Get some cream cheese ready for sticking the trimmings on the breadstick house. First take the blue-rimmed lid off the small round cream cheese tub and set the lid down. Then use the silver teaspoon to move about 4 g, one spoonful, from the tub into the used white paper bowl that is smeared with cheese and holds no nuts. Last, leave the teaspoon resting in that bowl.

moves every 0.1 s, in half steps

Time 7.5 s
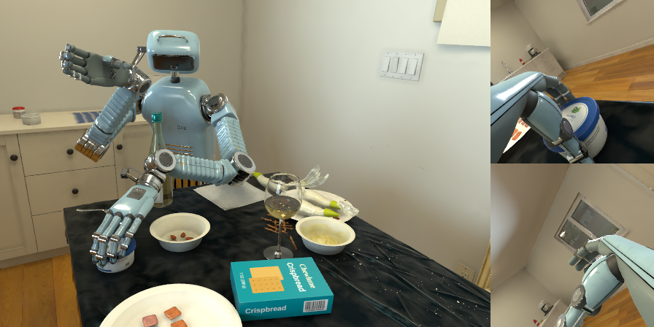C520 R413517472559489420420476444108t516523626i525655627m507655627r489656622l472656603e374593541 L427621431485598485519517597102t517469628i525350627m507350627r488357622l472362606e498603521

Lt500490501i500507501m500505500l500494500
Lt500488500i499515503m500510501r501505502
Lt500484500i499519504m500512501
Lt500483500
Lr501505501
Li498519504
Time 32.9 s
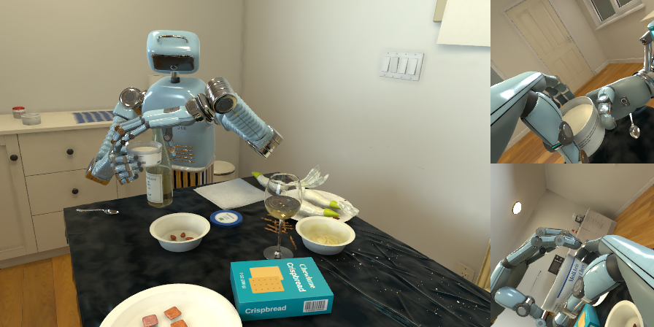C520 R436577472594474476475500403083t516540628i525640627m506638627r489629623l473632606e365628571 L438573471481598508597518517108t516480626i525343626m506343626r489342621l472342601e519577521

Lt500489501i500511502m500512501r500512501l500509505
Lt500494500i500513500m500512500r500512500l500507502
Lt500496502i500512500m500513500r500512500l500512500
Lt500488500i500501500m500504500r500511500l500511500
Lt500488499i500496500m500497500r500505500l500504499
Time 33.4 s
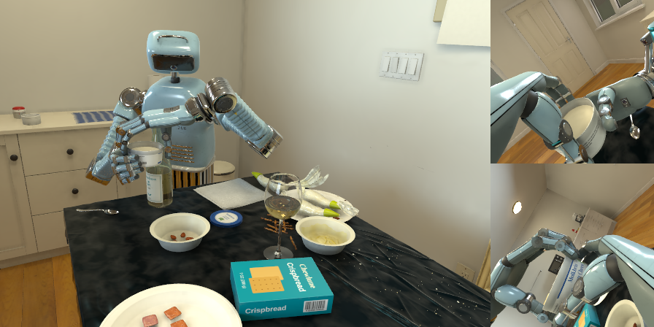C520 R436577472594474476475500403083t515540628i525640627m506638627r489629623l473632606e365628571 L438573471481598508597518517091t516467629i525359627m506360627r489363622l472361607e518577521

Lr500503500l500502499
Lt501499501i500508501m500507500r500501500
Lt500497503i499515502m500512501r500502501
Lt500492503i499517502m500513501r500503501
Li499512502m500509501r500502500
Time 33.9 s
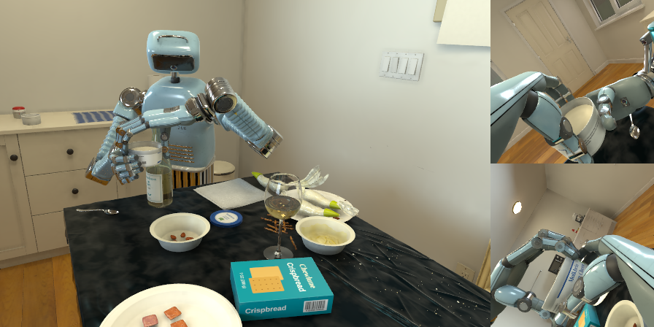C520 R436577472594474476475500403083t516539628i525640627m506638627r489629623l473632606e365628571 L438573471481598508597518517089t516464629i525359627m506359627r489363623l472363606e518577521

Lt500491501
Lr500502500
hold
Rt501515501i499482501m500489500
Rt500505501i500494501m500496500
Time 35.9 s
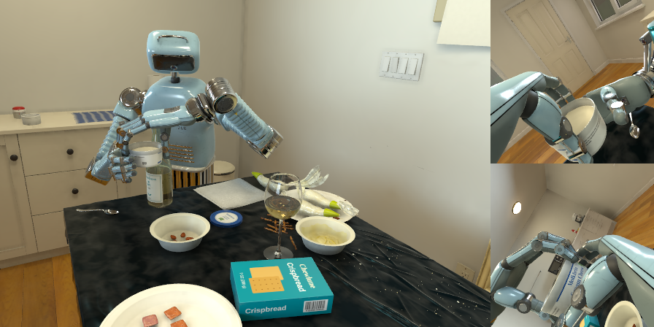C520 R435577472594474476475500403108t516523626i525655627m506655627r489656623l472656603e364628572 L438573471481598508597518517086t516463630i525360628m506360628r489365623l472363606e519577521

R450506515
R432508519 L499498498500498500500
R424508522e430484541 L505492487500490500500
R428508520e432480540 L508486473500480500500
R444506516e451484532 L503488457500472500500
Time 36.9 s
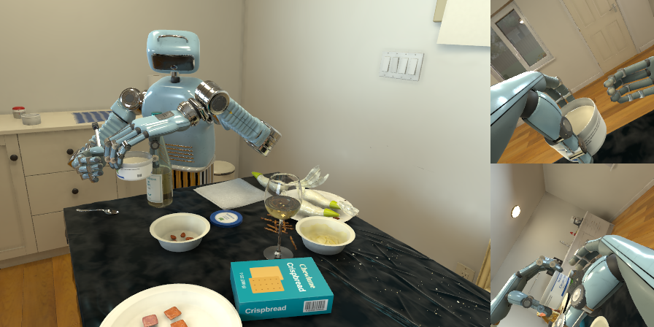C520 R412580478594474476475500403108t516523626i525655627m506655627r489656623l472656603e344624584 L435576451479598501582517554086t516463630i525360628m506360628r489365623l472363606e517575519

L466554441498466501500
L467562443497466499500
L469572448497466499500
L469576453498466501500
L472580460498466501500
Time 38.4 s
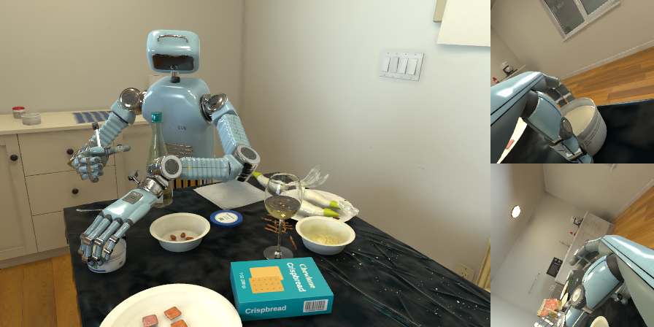C520 R412580478594474476475500403108t516523626i525655627m506655627r489656623l472656603e344624584 L423622430483598488540518590089t516464629i525359628m506359628r489365623l472363606e502597519

Lt500504498i500495500m500495500r500494500l500494500
Lt500516497i500481497m500481497r500478497l499478492
Lt501521493i499479495m500480496r500481497l500481493
Lt501515495i500487497m500488497r500486497l500489495
Lt500504498i500499499m500498499r500494499
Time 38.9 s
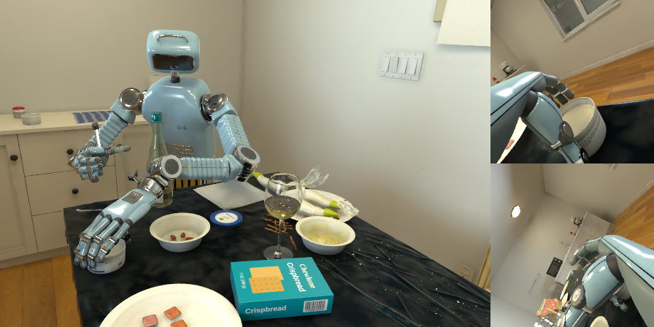C520 R412580478594474476475500403108t516523626i525655627m506655627r489656623l472656603e344624584 L423622430483598488540518590108t516485623i525337624m506338624r489343620l472340599e502596519

Lt500497502i500503501
hold
Lm500501500
hold
hold
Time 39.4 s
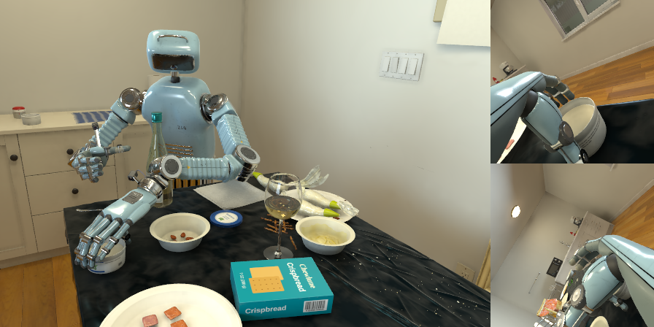C520 R412580478594474476475500403108t516523626i525655627m506655627r489656623l472656603e344624584 L423622430483598489540518590108t516482625i525340625m506340624r489339620l472340599e502596519

L500482500
L500464500
L501440502
L501428502
L500434500
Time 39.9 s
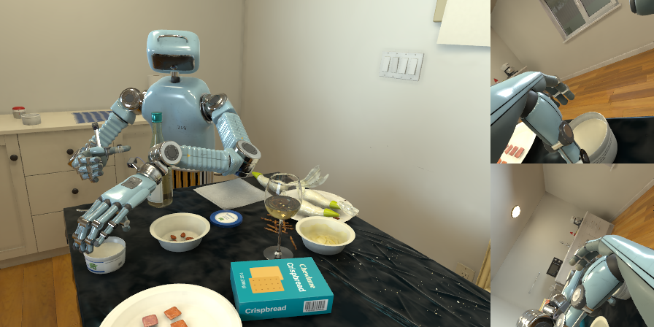C520 R412580478594474476475500403108t516523626i525655627m506655627r489656623l472656603e344624584 L423611430483598488540518590108t516482625i525340625m506340624r489339620l472340599e502591517

L500456500
L499478503
L499492503
hold
hold
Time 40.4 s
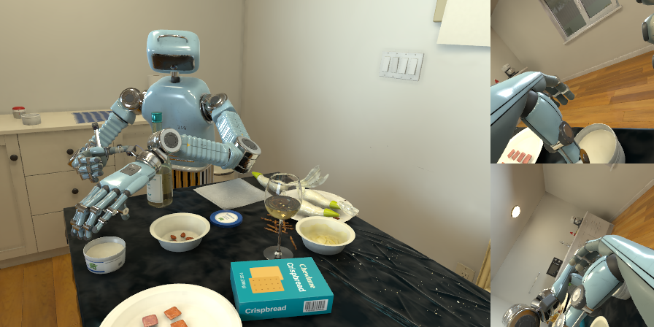C520 R412580478594474476475500403108t516523626i525655627m506655627r489656623l472656603e344624584 L423605430483598489540518590108t516482625i525340625m506340624r489339620l472340599e502588516

L500500500
L500500500
L500500500
hold
hold
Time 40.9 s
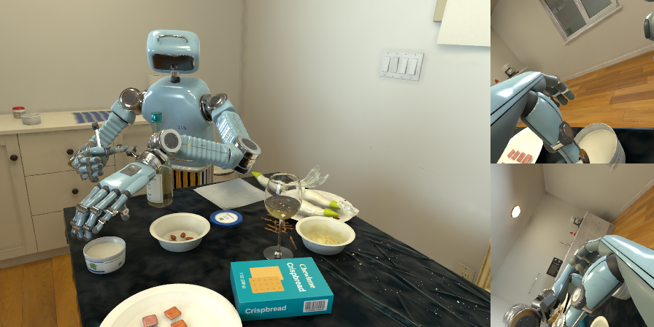C520 R412580478594474476475500403108t516523626i525655627m506655627r489656623l472656603e344624584 L423605430483598489540518590108t516482625i525340625m506340624r489339620l472340599e502588516

Rl500500501
Rr500490502l500498502
Ri501500500r499455502l502476514
Rr500424481l506433511
Rr501425455l508413479
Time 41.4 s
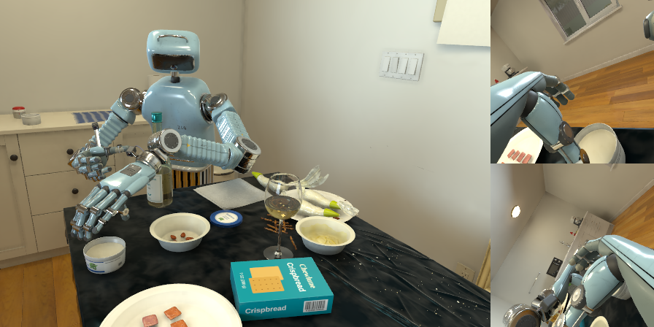C520 R412580478594474476475500403108t516523626i525655627m506655627r488607622l475624618e344624584 L423605430483598489540518590108t516482625i525340625m506340624r489339620l472340599e501588516

Rr501456452l505436447
Rr501486474l502474454 L500500500
Rl501497480
Rt500500499r501499497l502500497
Rl502500497
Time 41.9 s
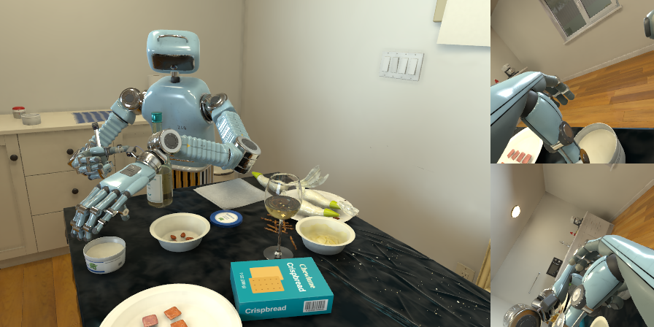C520 R412580478594474476475500403108t516523626i525655627m506655627r490564576l479560568e344624584 L423605430483598489540518590108t516482625i525340625m506340624r489339620l472340599e501588516

Lt500499500i500501500r500506502l500501501
Rt500499500r500499497l501500497 Lt500498501i501503502m500502502r499535505l501518513
Lt500497501i501504502m500504502r500580486l505562517
Rr500500498l500500498 Lt500497501m500504502r501583461l509590487
Li500502501r503553454l506573453
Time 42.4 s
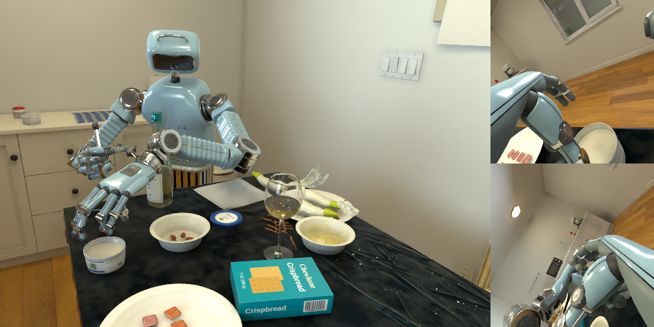C520 R412580478594474476475500403108t516523626i525655627m506655627r490563572l479560564e344624584 L423605430483598489540518590108t516480626i526344627m506343626r488418607l476406615e501588516

Rl501501499 Ll503534451
Lt500498500r501504490l501506472
Lr500501497l501500492
R499500503501500502500t500507500i500492500m500492500 Lt500495501i500507500m501508500r500501494l501500496
R494506507503502512500t500509502i500488500m500487500 Lt500488500i500512500m501513500
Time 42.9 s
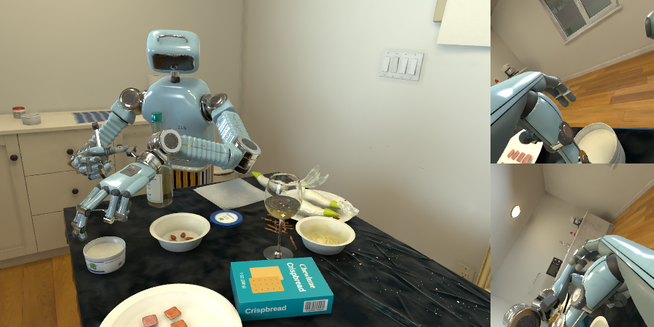C520 R412580478594475475475500403108t516525627i525653627m506653627r491563572l479561563e343623584 L423605430483598489540518590108t517476627i526347627m507346627r490436576l479439564e501588516

R491510510506502524500t500510500i500488500m500487500 Li500512500m500513500
R491510515509502531500t500510500i500488500m500487500 Lt500491500i500512500m500513501
R492510517509502535500t500511499i500488500m500487500 Lt499491501i500512500m500513501
R492512517509502535500t500508500i500488500m500488500e444432496 Li500512500m500512500
R490512513509500535500i500488500m500488500e449428494 Lt500493499i500512500m500512500
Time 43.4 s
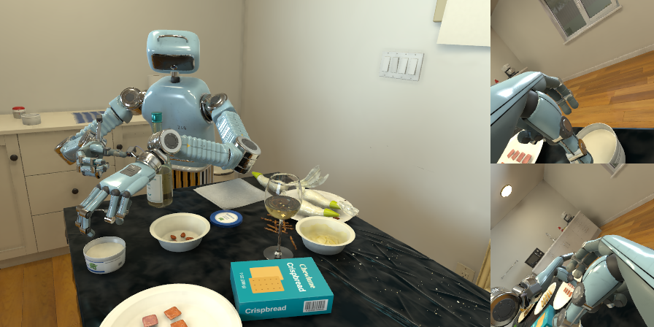C520 R410585482596504472472500404075t516540629i525632627m506631627r491563572l479561563e331610584 L423605430483598489540518590077t516461629i525368627m507368627r490437573l479440562e501588516

R490512511509500535500i500488500m500488500e458430494 Lt500495499i500512500m500512500
R490512511511500535500t500504498i500488500m500488500 Lt500495500i500512500m500512500
R489514509511500535500t500509500i500488500m500488500 Lt500490500i500511500m500511500
R487514506509500535500t500512500i500488500m500488500 Lt500490500i500505500m500505500
R485514504508500534500t500512499i500494500m500495500 Lt500489499i500504500m500503500
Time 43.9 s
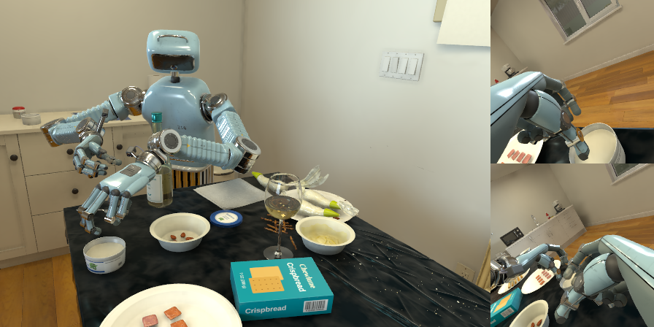C520 R406590484589537473472499404045t516551628i525612627m506611627r491563572l479561563e322593582 L423605429483598489540518590048t516449628i525385627m507385627r490437573l479440562e501588516

R485514504508498534500t500512499i500495500m500495500 Lt500489499
R483516505509498535500t500512498i500497500 Lt500489499
R483516505509498535500t499511501i500497500 Lt500499500i500502500m500502500r500500498
R481514506507498536500e493450490 Lt500497500i500504499m500504499r500500496l501500498
R482514508507498536500e495454489 Li500501500m500501500r500500499l501500500
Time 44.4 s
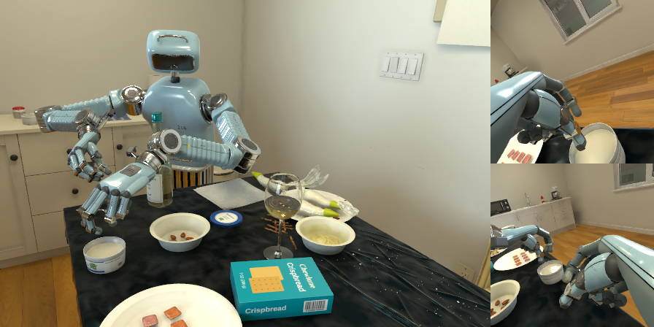C520 R400596486572566478474497404020t516570628i525607627m506607627r491563572l479561563e319579580 L423605430483598488540518590035t516439627i525388627m507388627r491437571l479440562e501588516

R483516512507498536500t500502500i500499500e498462490 Lt501492499i500502499m500503499r500500497l501500498
R485516515507498536500t501506498i500496499m500496499r500500497l501500498 Lt500498499i500497500m500498500r500500501l500500502
R486514517506498534500t500500498i501500500m501500500r499500500l501500500
R488516518508498534500i500501500r500500501 Li500497501
R489516520506498534500m500502501 Lt500501500
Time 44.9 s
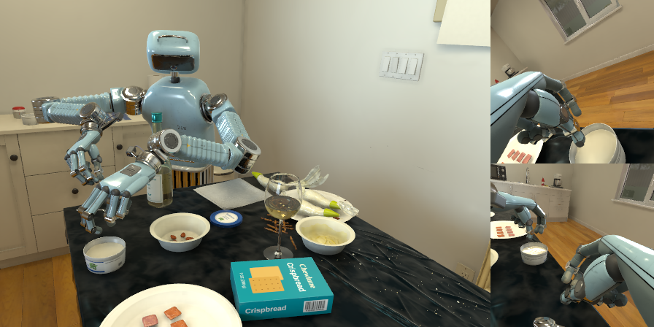C520 R395602490546587484477495403016t516573626i526606627m507606627r490563571l479561562e319571577 L423605430483598488540518590031t516434626i525387627m507387627r491437572l479440563e501589516

R493516520504496535500
R495516519505496537500
R499516518506498534500
R501518513505498531500e518488471
R503516507503498527500
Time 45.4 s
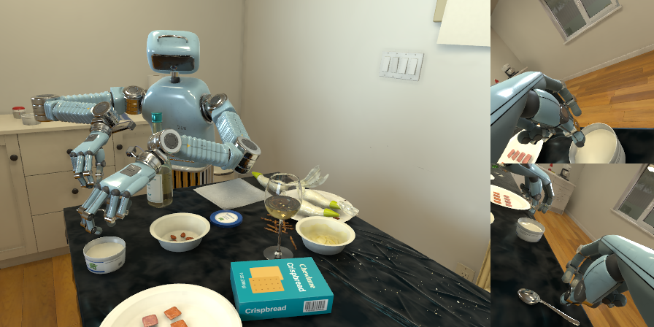C520 R392607495516598489481492402019t516571626i525606627m507607627r491563572l480561563e323568571 L423605429483598488540518590032t516435627i526386627m507387627r491437572l479440563e501588516

R502506504502498514500
hold
hold
hold
R502514495
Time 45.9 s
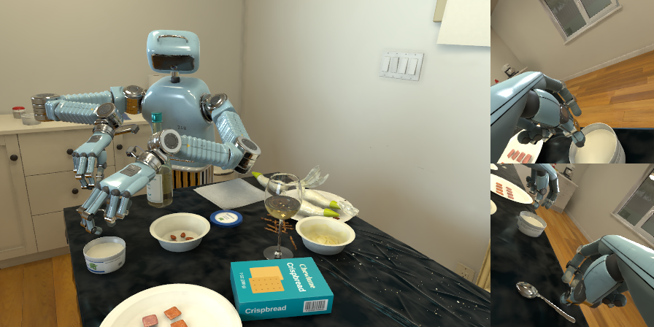C520 R392608495509599490483491402019t516571626i525606627m507607627r491563572l480561563e324567569 L423605430483598489540518590032t516435627i526386627m507387627r491437572l479440563e501588516

R502530490
R502546484
R500554480
R500550485
R501540493
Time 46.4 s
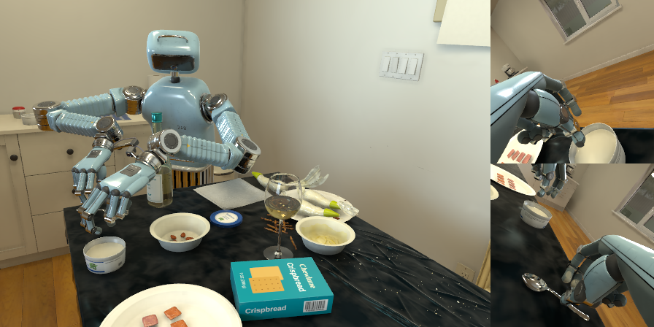C520 R392620491510599490483492402019t516571626i525606627m507607627r491563572l480561563e326575567 L423605429483598489540518590032t516435627i526386627m507387627r491437572l479440563e501588516

R501530497
R502526499e502510499
R501520502
R498512501
R498506501
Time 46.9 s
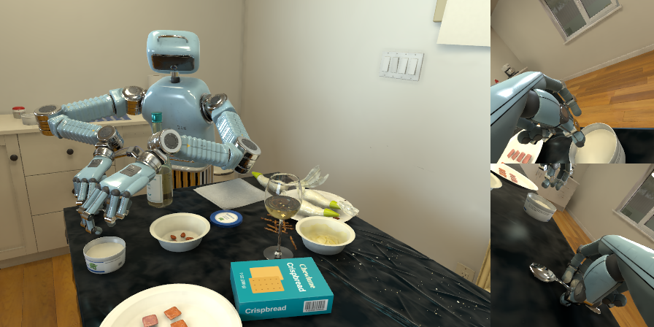C520 R392626491510599489483491402019t516571626i525606627m507607627r491563572l480561563e326579567 L423605430483598488540518590032t516435627i526386627m507387627r491437572l479440563e501588516

hold
hold
R500504500
R500502500t500505501i500496501m500495500
Rt500507500i500496500
